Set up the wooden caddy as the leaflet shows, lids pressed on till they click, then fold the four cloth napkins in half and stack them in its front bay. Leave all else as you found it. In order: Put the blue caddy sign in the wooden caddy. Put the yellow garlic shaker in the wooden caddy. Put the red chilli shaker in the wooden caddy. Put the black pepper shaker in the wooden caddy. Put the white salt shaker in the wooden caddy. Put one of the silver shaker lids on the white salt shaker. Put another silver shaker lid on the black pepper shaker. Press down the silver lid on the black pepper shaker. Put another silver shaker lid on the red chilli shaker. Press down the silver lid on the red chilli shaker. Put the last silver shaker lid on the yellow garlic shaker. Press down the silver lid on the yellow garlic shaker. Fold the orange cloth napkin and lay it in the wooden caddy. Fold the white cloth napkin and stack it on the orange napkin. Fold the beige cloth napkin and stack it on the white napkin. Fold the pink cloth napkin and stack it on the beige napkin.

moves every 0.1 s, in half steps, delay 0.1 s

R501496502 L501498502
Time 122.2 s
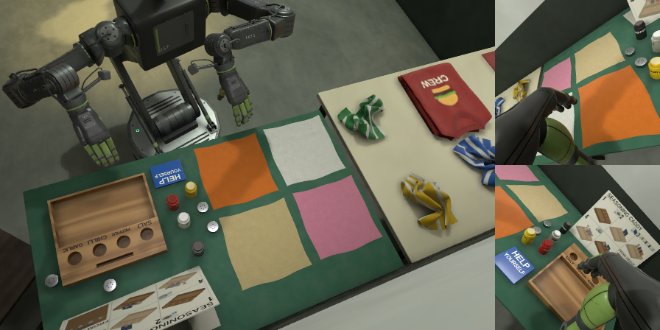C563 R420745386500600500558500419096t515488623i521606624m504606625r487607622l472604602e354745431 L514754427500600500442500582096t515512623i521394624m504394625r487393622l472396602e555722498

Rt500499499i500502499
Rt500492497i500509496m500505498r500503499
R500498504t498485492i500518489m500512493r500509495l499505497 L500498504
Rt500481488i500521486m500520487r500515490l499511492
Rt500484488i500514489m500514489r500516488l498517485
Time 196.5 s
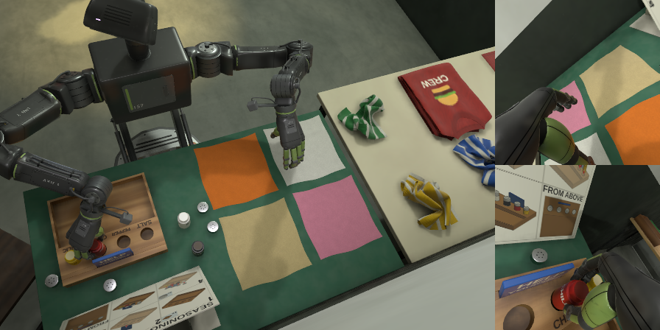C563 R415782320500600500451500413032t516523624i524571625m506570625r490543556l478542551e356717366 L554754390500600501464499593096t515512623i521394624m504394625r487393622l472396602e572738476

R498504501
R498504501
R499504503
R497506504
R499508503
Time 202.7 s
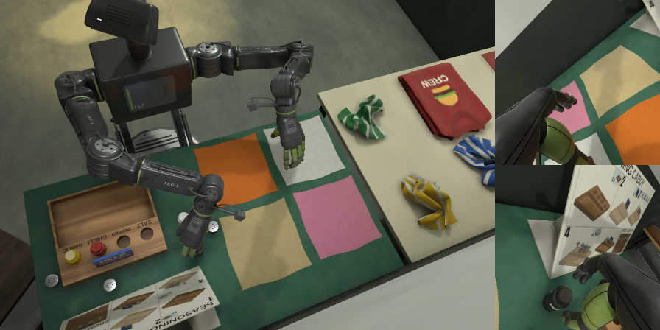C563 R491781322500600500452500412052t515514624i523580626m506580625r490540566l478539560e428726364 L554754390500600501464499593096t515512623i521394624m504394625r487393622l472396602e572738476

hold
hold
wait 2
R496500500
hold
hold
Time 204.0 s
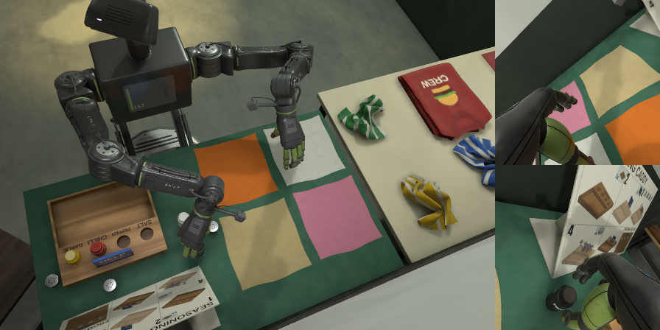C563 R491783322500600500451500413052t515514624i523580626m506580625r490540566l478539560e428729364 L554754390500600501464499593096t515512623i521394624m504394625r487393622l472396602e572738476

R496510502
R498508501
R498508501
R498510501
R496510502502500499500e501514497
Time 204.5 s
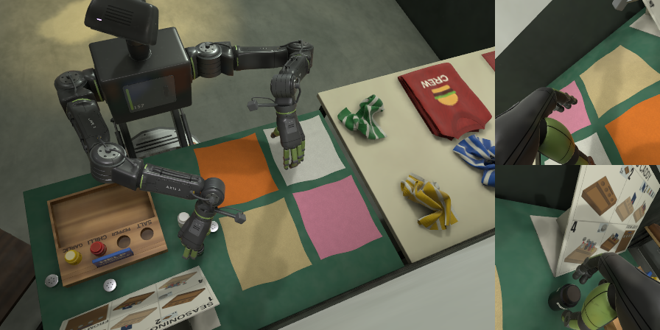C563 R491786322500600500451500413052t515514624i523580626m506580625r490540566l478539560e429731364 L554754390500600501464499593096t515512623i521394624m504394625r487393622l472396602e572738476

R496508502e501514497
R496508502e501516497
R499510503
R498510501
R498508501
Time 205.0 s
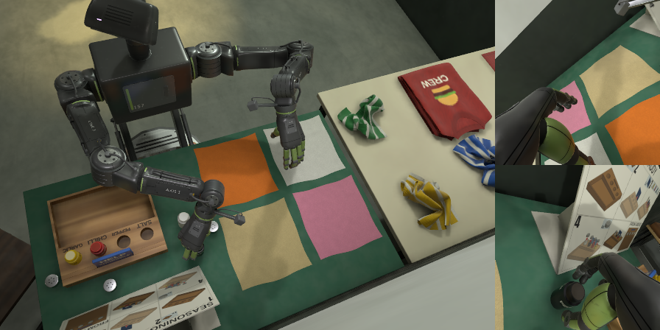C563 R491789322500600501451501413052t515514624i523580626m506580625r490540566l478539560e428734363 L554754390500600501464499593096t515512623i521394624m504394625r487393622l472396602e572738476

R498508501
R498510501e502518499
R496506502e504516498
Re502510499
hold
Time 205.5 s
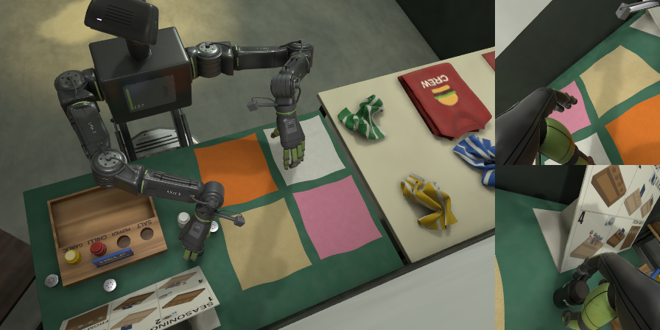C563 R491791322500600500451501413052t515514624i523580626m506580625r490540566l478539560e428737362 L554754390500600501464499593096t515512623i521394624m504394625r487393622l472396602e572738476

hold
Rt500502500i500498500m500498500
Rt500512500i500488500m500488500
hold
Rt500502500i500499500m500499500
Rt501509498i500498499m500498499r500500499l501500498
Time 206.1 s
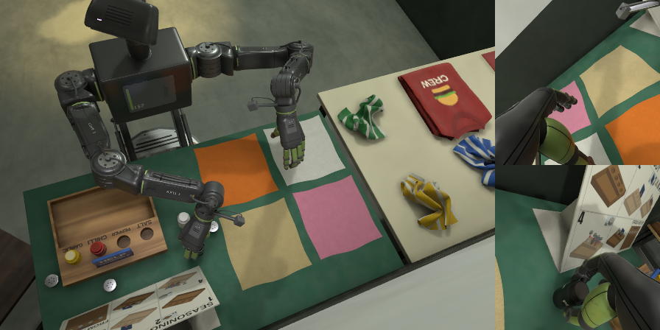C563 R491791322500600500451500413035t515521625i524572626m507571626r490540566l478539560e428737362 L554754390500600501464499593096t515512623i521394624m504394625r487393622l472396602e572738476

Rt502522493i499491497m499492496r500500497l501500497
Rt503531490i498484496m499486495
R498498501r500500497l501500497
Rt502530490i498481496m500483495r500500497
Ri499481495l500500498
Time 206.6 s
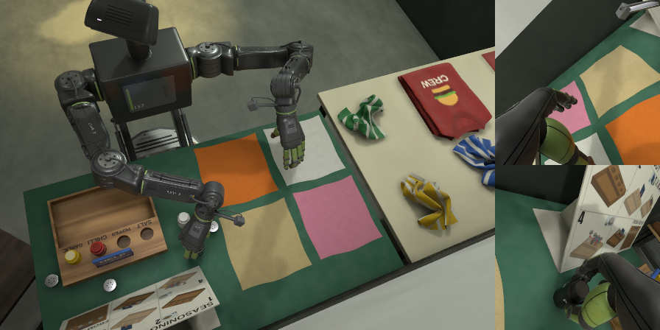C563 R491791322500600501451501413032t515525624i523573625m506572625r490540562l479539556e428738362 L554754390500600501464499593096t515512623i521394624m504394625r487393622l472396602e572738476

Ri499482495m500484495r500500497l500500498
Rt503529490i498484496m500486495l500500498
Rt503527491i498486496m500487495r500501497l500501498
Rt502524493i498488497m500489496l500501498
R496482502t502523493
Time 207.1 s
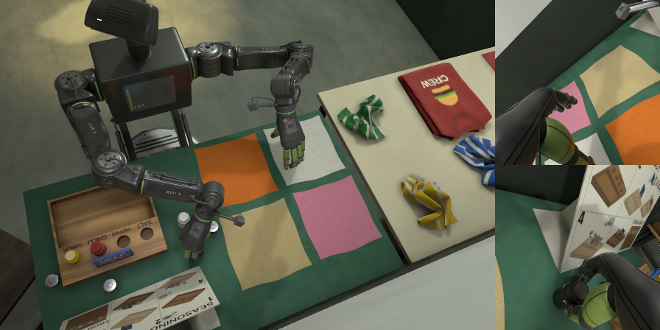C563 R491791322500600500451501413032t515524624i524571625m507571625r491540558l479540553e428738362 L554754390500600501464499593096t515512623i521394624m504394625r487393622l472396602e572738476

R496462502t502522494r499501499l500501499
R498442501i498489498m499490497
R498430501498500501500t502521494r500501499l500501499
R490434503r500502499l500501499
R481448503
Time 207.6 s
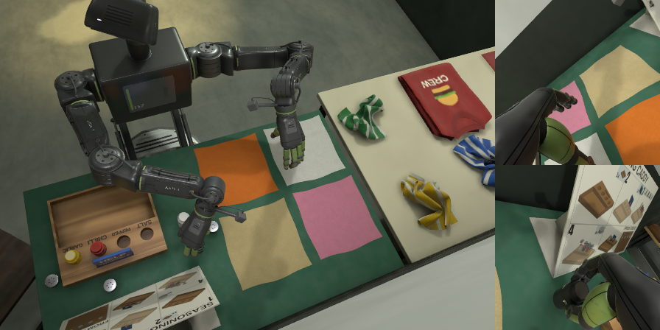C563 R490777322500600500451500413032t515524624i524572626m506571625r490542556l478541551e428731363 L554754390500600501464499593096t515512623i521394624m504394625r487393622l472396602e572738476

R454464503t503522494i499487497m500489497e456470486
R422474507
R403480510
R402488513e402464483
R406492516e409450497
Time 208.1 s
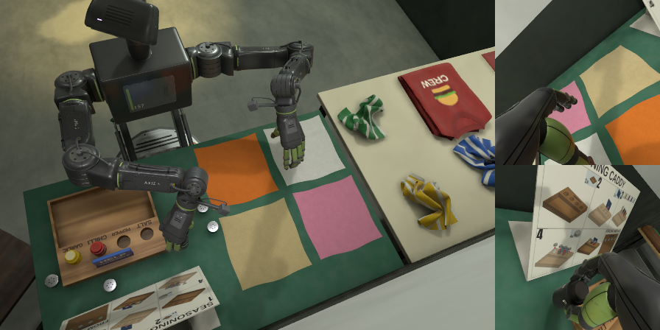C563 R470771324500600499451499413032t515524624i524571626m506571625r490543556l478542551e407723357 L554754390500600501464499593096t515512623i521394624m504394625r487393622l472396602e572738476

R411496517503500501500e416464501
R414502518e416482501
R414502518t501521494i498489497m500490496e420478508
R413504512e419484510
R416506505e421498510
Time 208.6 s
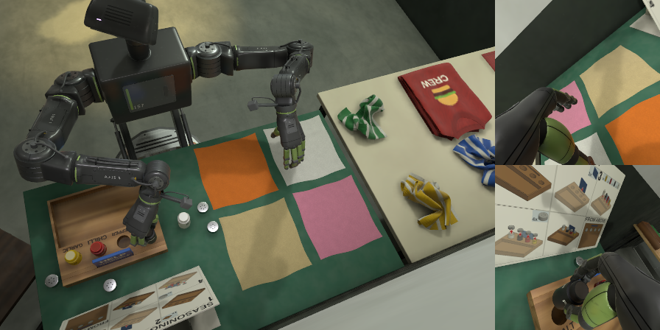C563 R449771328500600499451499413032t515524624i524571625m506571625r490543556l478542551e383716359 L554754390500600501464499593096t515512623i521394624m504394625r487393622l472396602e572738476

R421514498t502523493i498488497e425510509
R427524492t502524493i498487497m500489497e434518509
R452528492t502525492m500489496e459518504
R480532497e483516498
R496522500e498510496
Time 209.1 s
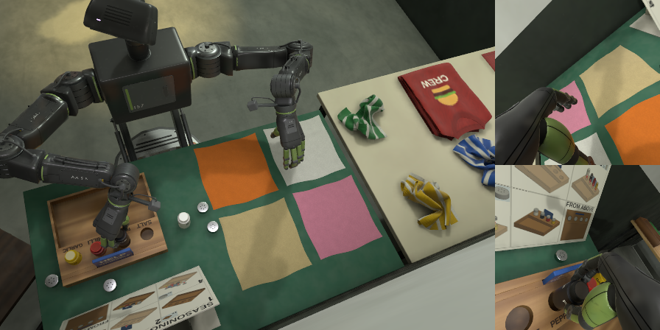C563 R432778327500600500451500413032t515524624i524571625m507571625r490543556l478542551e369720360 L554754390500600501464499593096t515512623i521394624m504394625r487393622l472396602e572738476

Rt502524493
hold
R499498503
hold
R498500501
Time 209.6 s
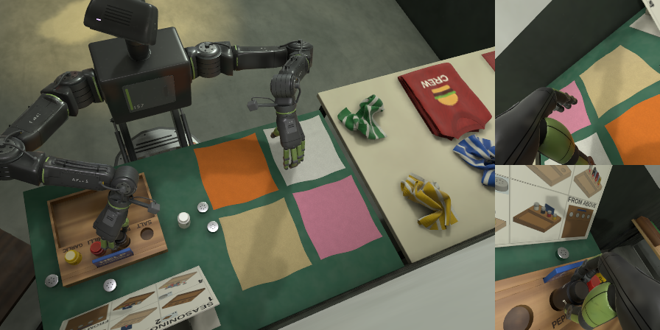C563 R432780327500600500451500413032t515524624i524571625m507571625r490543556l478542551e370720360 L554754390500600501464499593096t515512623i521394624m504394625r487393622l472396602e572738476

R498500501
R498504501
R498506501t502523493i498488497
R498506501
R498504501
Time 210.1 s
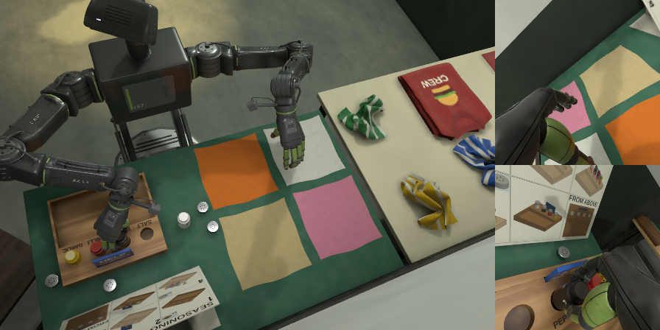C563 R432781326499600500451500413032t515524624i523572625m507571625r490543556l478542551e370721359 L554754390500600501464499593096t515512623i521394624m504394625r487393622l472396602e572738476

R498504501
R498502501
R498502501
R498504501
R498506501
